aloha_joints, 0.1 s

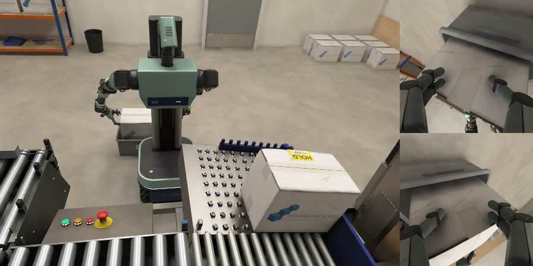R joints -61 24 32 101 -47 88, -424 -374 285, -41 46 -79, -90 -7 43, 79, tips 0 -49 145, 12 47 147, -12 48 147. L joints -57 -7 32 -100 37 -90, -425 1 274, -36 -68 -63, 91 -11 -40, 80, tips 0 49 145, 12 -48 146, -12 -47 146. Torso joints 343. Camera 1452 -63 1613, -77 15 -62, 14 99 7
[-0.999, -0.127, 0.564, -1.748, 0.653, -1.579, 0.63, 0.000, 0.049, 0.145, 0.012, -0.048, 0.146, -0.012, -0.047, 0.146, -1.060, 0.414, 0.564, 1.769, -0.822, 1.532, 0.63, 0.000, -0.049, 0.145, 0.012, 0.047, 0.147, -0.012, 0.048, 0.147, 0.343]

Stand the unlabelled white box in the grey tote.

[-1.022, -0.150, 0.596, -1.786, 0.668, -1.552, 0.51, 0.000, 0.045, 0.145, 0.012, -0.047, 0.146, -0.012, -0.044, 0.147, -1.095, 0.402, 0.619, 1.753, -0.832, 1.558, 0.61, 0.000, -0.047, 0.146, 0.012, 0.047, 0.146, -0.012, 0.047, 0.146, 0.318]
